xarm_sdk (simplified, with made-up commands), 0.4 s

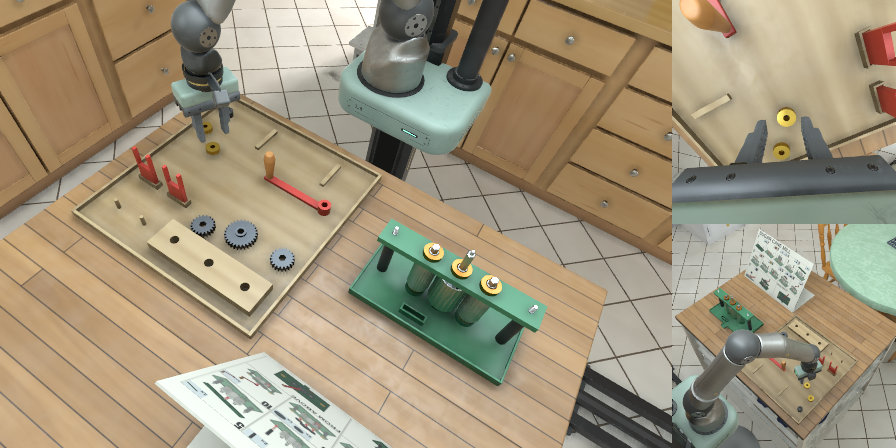R 453 -190 72, 0 1 -100, 93 -38 0, 41. Base. Camera 924 331 718, -54 -25 -81, -54 84 10
arm.set_servo_cartesian([452.7, -190.3, 71.5, -180.0, -0.3, 67.7])
arm.set_gripper_position(316)
base.move(0.0, 0.0, 0.0)

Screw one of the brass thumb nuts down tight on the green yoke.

arm.set_servo_cartesian([452.1, -199.9, 55.1, -180.0, 0.0, 70.3])
base.move(0.0, 0.1, 0.0)
